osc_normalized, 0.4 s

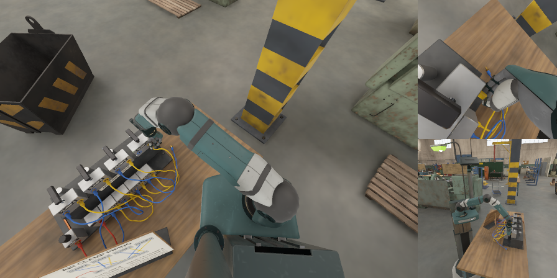R 353 515 1001, -45 40 -80, 58 -55 -60, 5, tips 6 38 123, 20 59 124, 4 56 126. Base. Head 3 63. Camera 1 172 1812, 45 2 -89, 5 -100 0

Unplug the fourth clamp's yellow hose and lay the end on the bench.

[0.002, 0.010, 0.015, 0.000, 0.000, 0.000, 1.00, 0.000, 0.000, 0.000, 0.000, 0.000, 0.000, 0.000, 0.000, 0.000, 0.000, 0.000, 0.000, 0.000, 0.000]
